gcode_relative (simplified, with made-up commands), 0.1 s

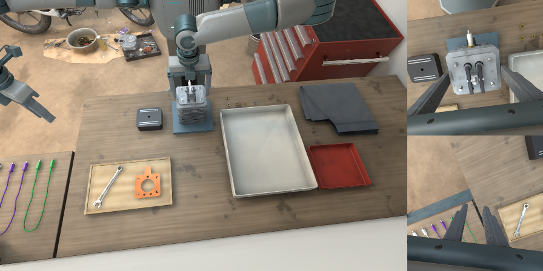R 559 -511 226, 0 0 -100, 52 85 0, 33. L 481 -20 181, 0 0 -100, 1 100 0, 113. Base. Camera 973 -44 813, -43 7 -90, 12 99 2

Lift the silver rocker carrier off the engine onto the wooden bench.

G4 P0
